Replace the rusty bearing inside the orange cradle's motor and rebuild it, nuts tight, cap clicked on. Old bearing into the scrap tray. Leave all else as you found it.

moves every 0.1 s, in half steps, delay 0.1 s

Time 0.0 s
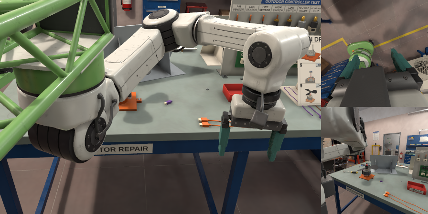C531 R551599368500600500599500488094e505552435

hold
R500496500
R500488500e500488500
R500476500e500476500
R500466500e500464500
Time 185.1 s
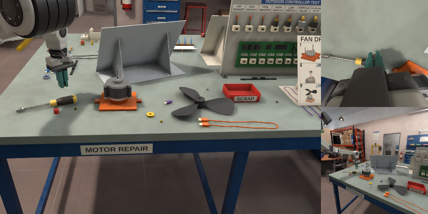C531 R401640516500600500570500571009e373561441

R484548501
R496534501
R500522500
R500514500
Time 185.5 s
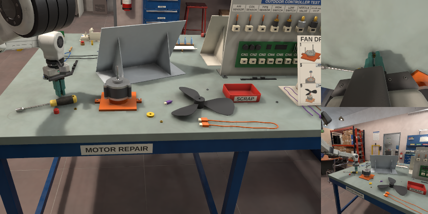C531 R399648516500600500570500571009e375565440

R501508499
hold
hold
R503502500500500500510
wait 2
R501502499
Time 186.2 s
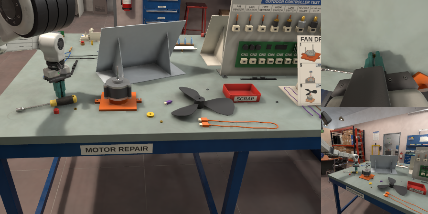C531 R399649516500600500570500571009e375566441

hold
hold
R501492499
R501474499
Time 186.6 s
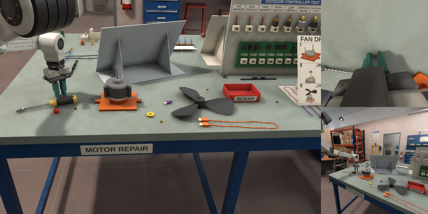C531 R399648516500600500570500571019e375566440

R500454500
R499440501
R507432499500502500537e482462501
R523428498500508500500e484460504
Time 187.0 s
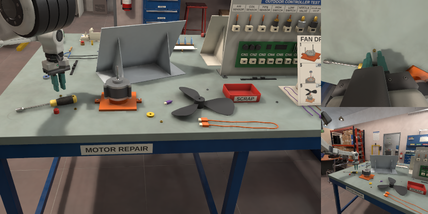C531 R400637516500600500570500571019e372560440

R543428495500514500500e493462513
R562430493499520499500
R577432490499524499500
R582438490500526500500
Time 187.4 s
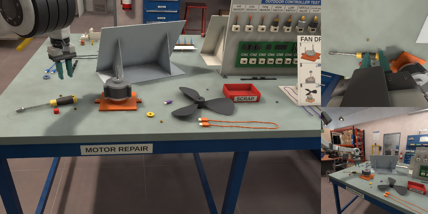C531 R412622515500600500579500561037e371553443

R584442489500526500500e515472530
R588446488500528500500e520470536
R591450488500528500500e527474540
R592454489499530499500e533476543
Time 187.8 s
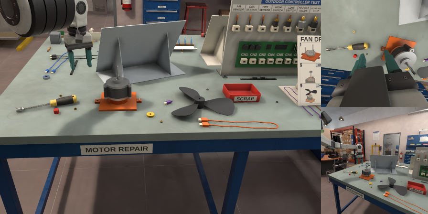C531 R430610512500600501590500543056e375547450

R592458489499530499500
R595462489500530500500
R594470488500530500500
R588480488500528500500e549490542
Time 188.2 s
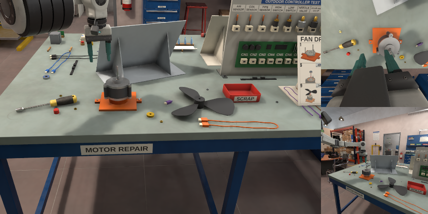C531 R447603510500600500597500525056e382544457

R571498490500522500500e539494532
R551516493500516500500
R530534496499510499500
R513546499
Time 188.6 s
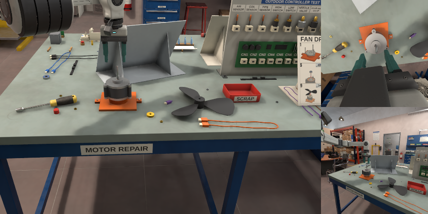C531 R461605508500600500600500510056e391545465

R503552500
R500554500
R501548499e502518496
R499538499e503514497
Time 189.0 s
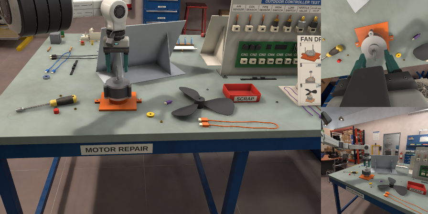C531 R462616508500600499600500509056e393551464

R500522500
R500510500
hold
hold
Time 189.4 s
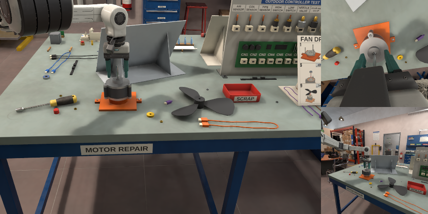C531 R462619508500600500600500510056e393552464

R499510499
R499522499
R499526499
R500520500
R500512500
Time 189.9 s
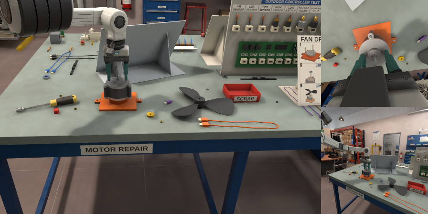C531 R462624508500600500600500510056e393555463

R500504500501500501500
hold
R499500499500500500460
R499500499500500500460
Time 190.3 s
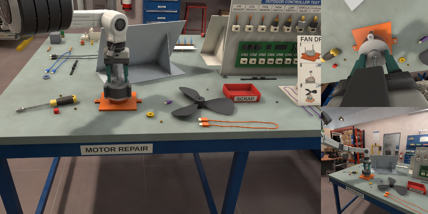C531 R462625508500600500600500510056e393555463

R500500500500500500460
hold
hold
R501498499500500500460
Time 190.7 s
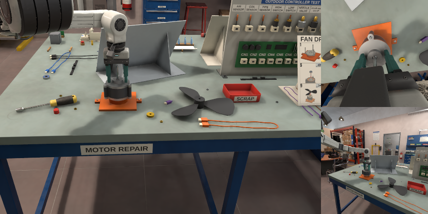C531 R462625508500600500600500510047e393555463

R500498500500500500460
R500498500500500500490
R500498500500500500490
R500498500500500500490
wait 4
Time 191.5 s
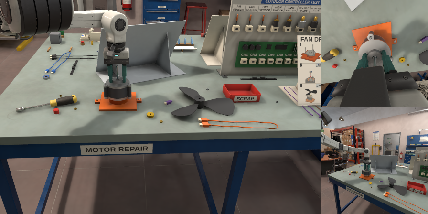C531 R462625508500600500600500510041e394555463

hold
R500484497
R500468497
R500452500
R500442500e493466507
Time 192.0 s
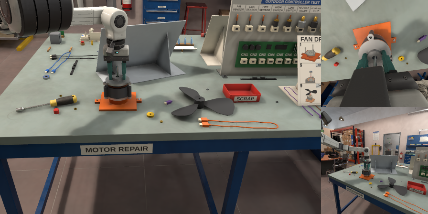C531 R462619508500600500600500510041e393553463

R500438500e493462507
R500440500e494466506
R500440500e496470504
R503442500e501470507
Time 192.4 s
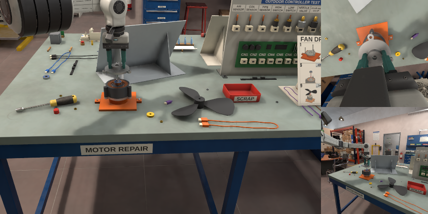C531 R461607508500600500600500509041e391545464

R513450507e508470511
R528464518
R550484532
R571504543
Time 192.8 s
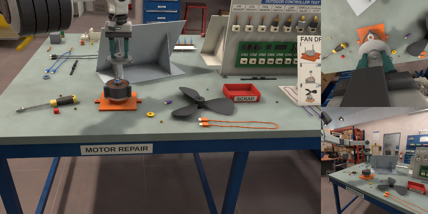C531 R467599512500600500600500510041e397541469

R580524548
R581536550
R580548548
R575556547e593522525
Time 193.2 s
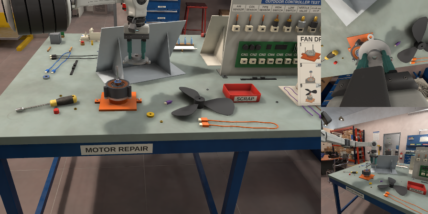C531 R482605521500600499600500510041e411543475

R570566544e587522516
R564572541e590528510
R554578534e583534503
R542580526e572536497
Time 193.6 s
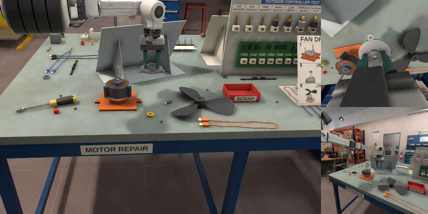C531 R498621531500600499600500510041e435550479

R527576516e555536494
R514564509e537530492
R504554504
R501546501
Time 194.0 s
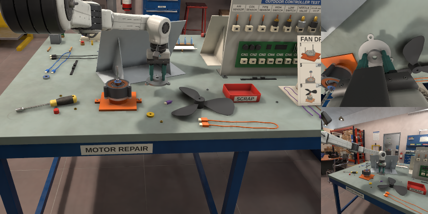C531 R502636533500600500600500510041e445557477

R499544499
R499540499
R500536500
R500526500
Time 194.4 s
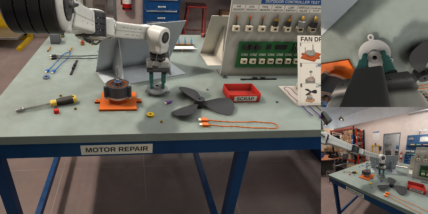C531 R502645533500600500600500510041e448561476

R500514500
hold
hold
R500498500
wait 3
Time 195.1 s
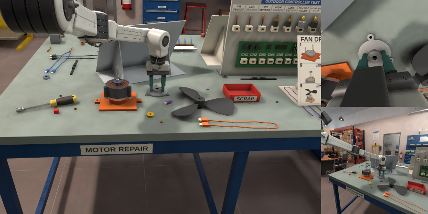C531 R502646534500600500600500510041e449562475

R500500500500500500514
hold
hold
hold
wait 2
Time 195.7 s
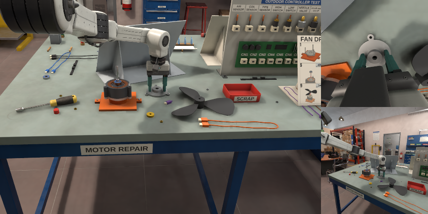C531 R502646534500600500600500510055e449562475

R500498500
R499482499
R499460499500500500488
R493440496
R486428491
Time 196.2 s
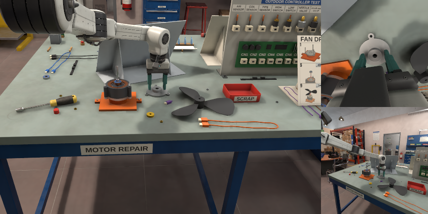C531 R502641533500600500600500509055e445559476

R472420482
R460418472e419462505
R447422465e412462501
R440426463
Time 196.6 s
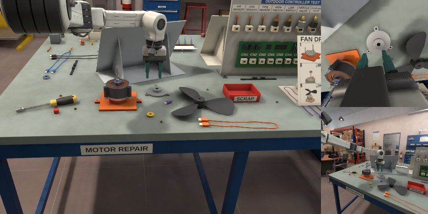C531 R495624529500600501600500509043e428552478

R436432459
R433436456
R429442455
R426448455e419476473
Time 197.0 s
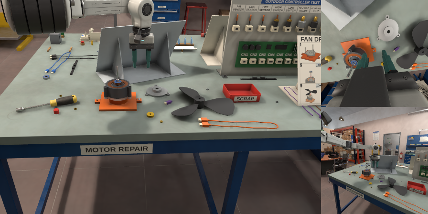C531 R481610520500600501600500509043e410547474

R429458455e424478470
R433468456e430482467
R444486465
R455502474
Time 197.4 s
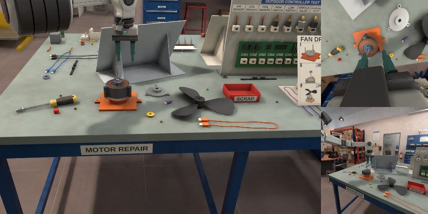C531 R466602511500600501600500510043e395544467

R475512482
R489514491
hold
hold
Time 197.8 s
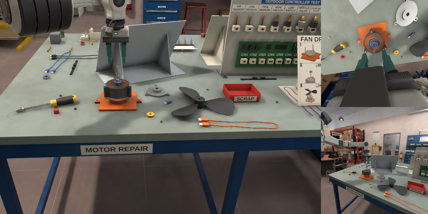C531 R462604508500600500600500509043e392545464

R500500500
hold
R500502500500500500482
R500510500
R500520500
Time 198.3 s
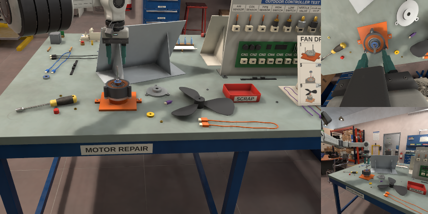C531 R462605508500600500600500510043e391546464

R500530500
R500534500
R500538500
R501536499e503514497
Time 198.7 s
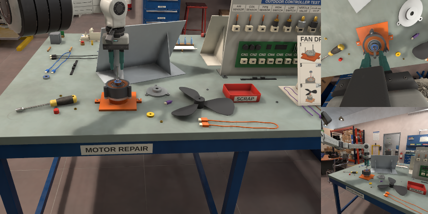C531 R461613508500600500600500510025e392550464

R501530499
R500522500
R500512500
hold
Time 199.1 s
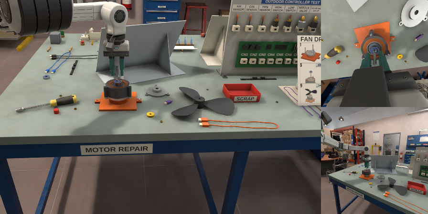C531 R462618508500600500600500509025e393552463

hold
R500500500500500500474
hold
hold
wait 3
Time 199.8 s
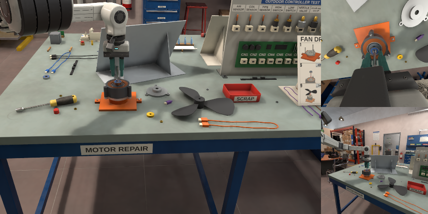C531 R462618508500600500600500509014e393552463

hold
hold
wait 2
R500486500
R500472500
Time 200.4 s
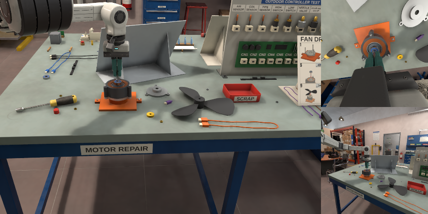C531 R462618508500600500600500509008e393552463

R500454500
R500444500
R500440500
R501442499e494464506
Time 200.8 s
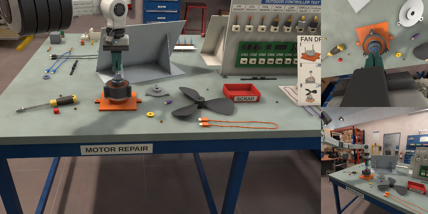C531 R462609508500600500600500510007e392547464

R514444497
R533446496
R561464491
R584486489
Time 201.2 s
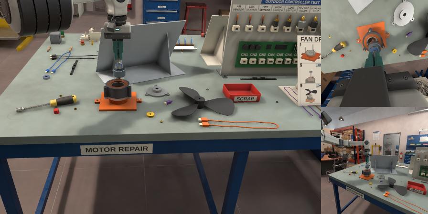C531 R466598508500600500600500509007e396542468

R595510486e570506535
R596528488e571512531
R591546488e572522526
R584558489e570534518
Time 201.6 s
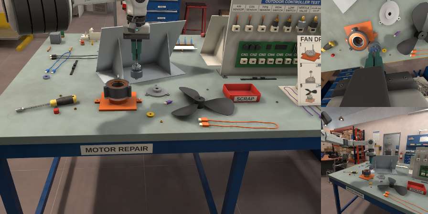C531 R486602505500600500600500509007e411545475

R568568490e559540510
R553572491e548538504
R531568495e533534499
R516560499e518530496
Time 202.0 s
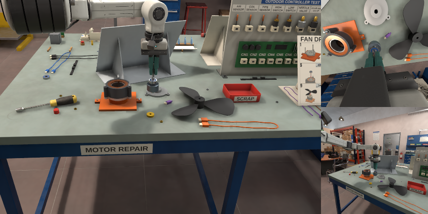C531 R499617504500600500600500509007e422553476

R506544500e509524495
R501532499e504518496
R499520499e500510497
R499514499e500506497
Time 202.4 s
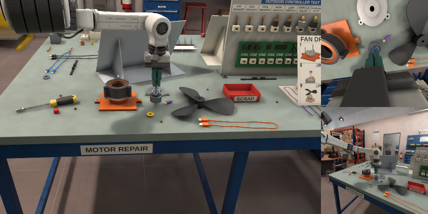C531 R501627504500600500600500509007e424557475

hold
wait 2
R500502500500500500518
hold
hold
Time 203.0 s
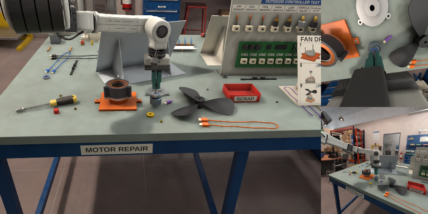C531 R501628503500600500600500509007e424557475

hold
hold
hold
R499494499
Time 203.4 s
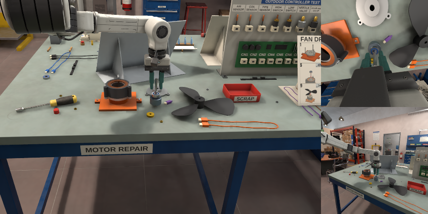C531 R501628504500600500600500509025e424558475

R499478499
R500456500
R500440500
R497432500500500500488e493464510
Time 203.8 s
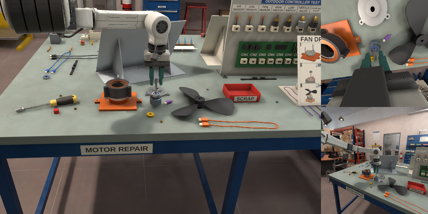C531 R501620503500600500600500509025e423554476

R484440501e480464505
R465454503
R436476509
R413492511
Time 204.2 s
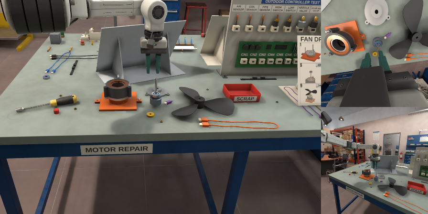C531 R493611504500600500600500510019e416549475

R401510512e417502469
R398522512e422506464
R404534512e430512462
R415540509e443516463
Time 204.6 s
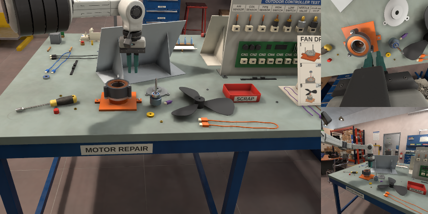C531 R472615507500600500600500509013e399550468

R436542506e461520471
R457540505e474516478
R476532504
R490520501
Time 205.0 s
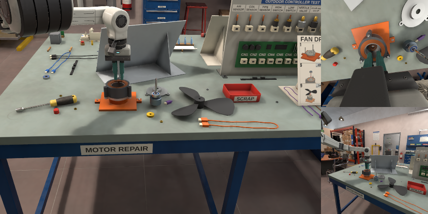C531 R462623508500600500600500509013e393554463

R497510500
hold
R500500500
hold
R500502500
R500510500
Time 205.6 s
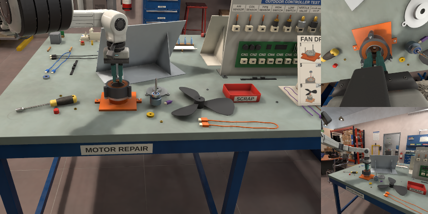C531 R462625508500600500600500510013e393555463

R501518499
R501524499
R500528500
R500524500
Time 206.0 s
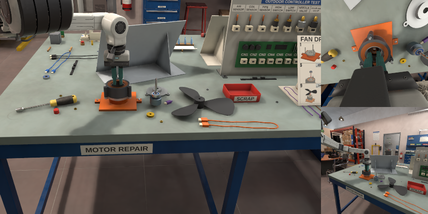C531 R462629508500600500600500510013e394557462

R500516500501500499511
R500508500
hold
hold
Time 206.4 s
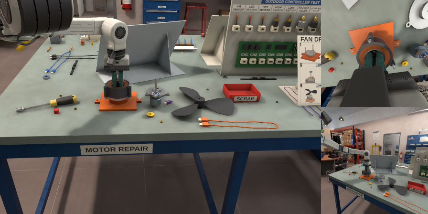C531 R462632508500600500600500510013e394559462

hold
hold
hold
hold
R500482500500500500512
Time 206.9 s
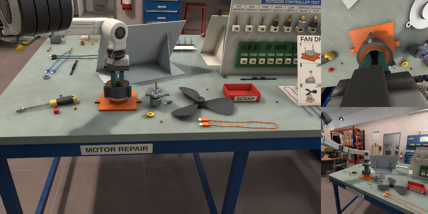C531 R462632508500600500600500510022e394559462

R500464500
R501442501
R500432500500500500500e491462508
R500428500e493458510
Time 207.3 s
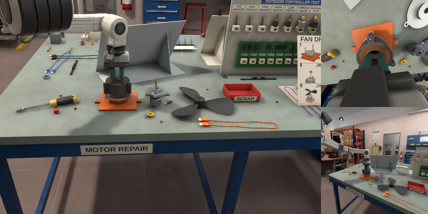C531 R462627508500600500600500510022e394557462

R499426501e491458508
R493420504e487458504
R479414512e484454501
R457414525e479454495
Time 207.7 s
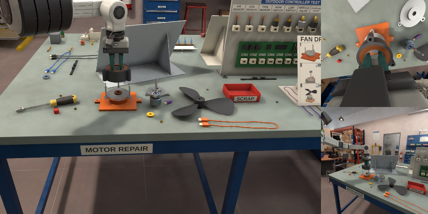C531 R460610509500600500600500510022e391546464

R437424535e473456490
R418442542e466460482
R411460549
R407482550
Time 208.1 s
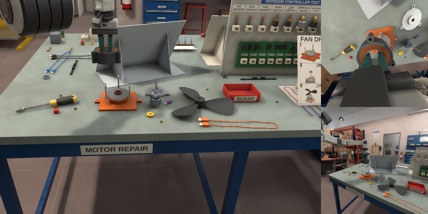C531 R449598515500600500600500510022e386540462

R407500550
R408520549
R414538546e496508496
R424556542
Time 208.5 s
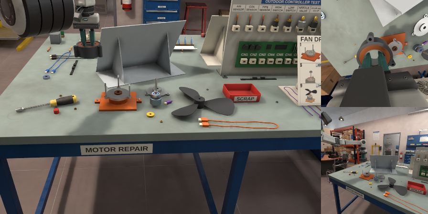C531 R429598526500600500600500510022e382540458

R433568537
R447582529
R458590523
R471594516
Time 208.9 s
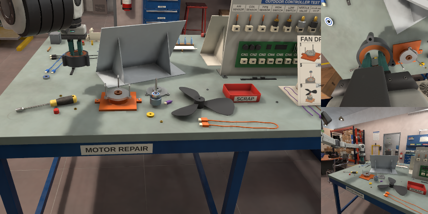C531 R413616535501600500600499510022e385549458

R480594511e527542508
R491582505e524536505
R496566501e521530505
R503546500
